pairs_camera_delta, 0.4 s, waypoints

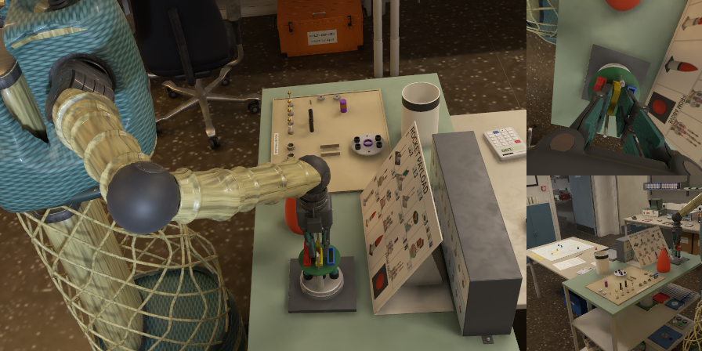R 133 168 1568, 13 74 66, 99 -6 -13, 18. Base. Camera 1349, -13 -73 -67

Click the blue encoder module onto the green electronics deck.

position x=-8 y=-51 z=-33 rotation rx=+0.2 ry=+0.0 rz=+0.1 | base forward=+0 left=+0 turn_left=+0.0
